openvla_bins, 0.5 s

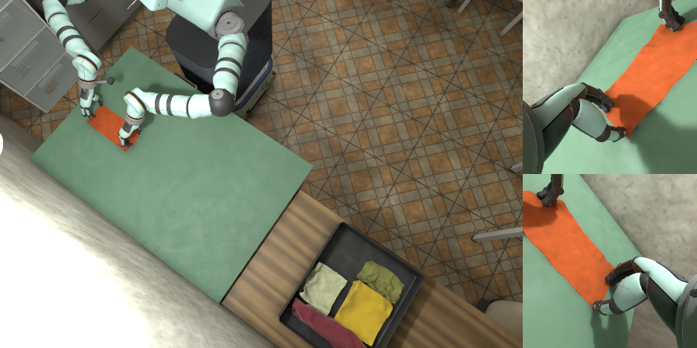R -643 -251 1342, 0 26 96, -49 84 -23, 39, tips 13 13 105, 17 66 105, 3 66 105. L -488 -141 1313, 1 24 97, 68 -71 17, 39, tips 12 -13 104, 18 -65 105, 3 -65 105. Base. Camera 1245, -1 -25 -97

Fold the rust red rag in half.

143 108 132 128 128 128 137 128 128 128 128 128 128 128 128 128 142 108 133 127 128 128 124 128 128 128 128 128 128 129 127 128 128 128 128
